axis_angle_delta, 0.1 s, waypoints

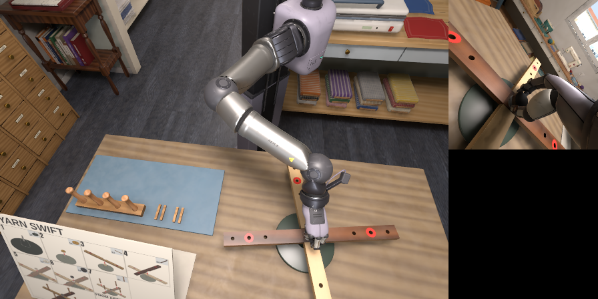R 500 -441 97, -1 2 -100, 80 -60 -2, 25, tips 12 22 104, 20 58 105, 5 61 104, -8 34 48. Base. Camera 507 -710 756, -46 33 -83, 63 77 -5

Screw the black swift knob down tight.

position: 0.0 -0.1 0.0; rotation: -0.02 0.00 -1.00 50.5; gripper: 1.0; thumb: 0.3 1.5 -0.4; index: -0.2 -1.2 -0.3; middle: 0.0 -0.8 -0.2; ring: 0.0 0.0 0.0
base: 0.0 0.0 0.0
